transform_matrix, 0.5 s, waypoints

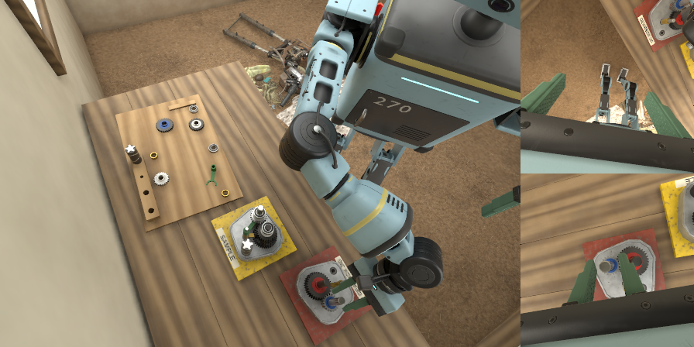R 588 -30 937, 37 -33 -87, -66 -75 0, 32. L 394 178 1181, 0 0 -100, 0 -100 0, 110. Base. Camera 724 -252 1624, -47 -9 -88, -34 93 9
right matrix: 0.650 -0.661 0.375 0.588 -0.574 -0.750 -0.328 -0.030 0.498 -0.002 -0.867 0.937; gripper: 0.032
left matrix: 1.000 0.002 -0.001 0.394 0.002 -1.000 0.000 0.178 -0.001 0.000 -1.000 1.181; gripper: 0.110
base: 0.000 0.000 0.000

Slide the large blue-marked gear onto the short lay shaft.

right matrix: 0.621 -0.698 0.358 0.550 -0.605 -0.716 -0.347 -0.127 0.499 -0.001 -0.867 0.963
left matrix: 1.000 0.002 -0.001 0.394 0.002 -1.000 0.001 0.177 -0.001 -0.001 -1.000 1.181
